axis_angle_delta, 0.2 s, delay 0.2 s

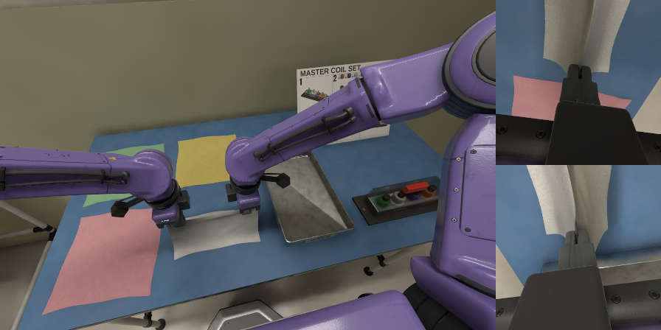R 387 -67 96, 0 0 -100, 100 1 0, 2. L 387 113 100, 1 0 -100, -100 0 -1, 2. Base. Head -12 50. Camera 125 -16 603, 63 -13 -77, -21 -98 0

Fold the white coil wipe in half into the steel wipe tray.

right position: 0.2 0.0 4.3; rotation: -0.10 0.08 -0.99 0.5; gripper: 0.2
left position: 0.9 0.2 4.5; rotation: 0.07 0.40 -0.91 1.4
base: 0.0 0.0 0.0
